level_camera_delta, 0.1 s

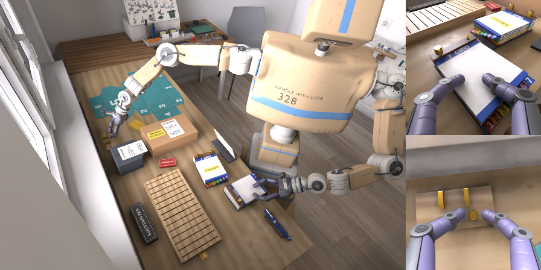R -402 891 831, -46 87 -18, -36 0 93, 22, tips 0 -19 146, 0 19 146. L 283 869 523, -86 49 13, 15 0 99, 24, tips 0 21 146, 0 -20 147. Base. Camera 914, 5 72 69, 100 -7 0

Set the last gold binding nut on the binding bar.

R501500500500500500492t500504500i500495500 L501505500500500499500t500499500i500500501 B500500500
